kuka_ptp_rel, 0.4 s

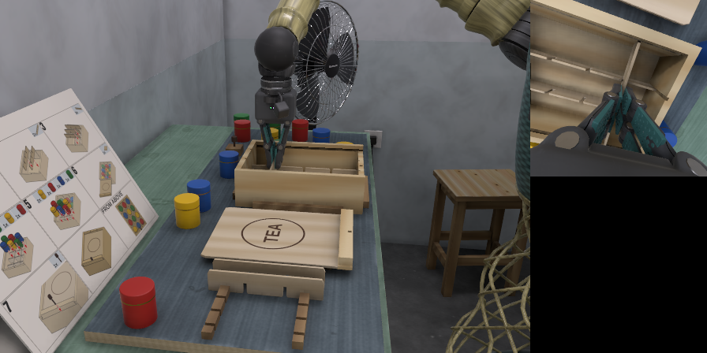R joints 128 37 41 114 -70 -58 -13, 676 -178 93, 1 0 -100, 95 -31 1, 3. Torso joints 597. Base. Camera 857 827 469, -14 -91 -38, -99 16 -1

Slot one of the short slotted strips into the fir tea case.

PTP_REL {A1 -1.47, A2 -0.58, A3 -0.88, A4 -0.05, A5 -1.47, A6 1.80, A7 0.82}
GRIP(0.0)
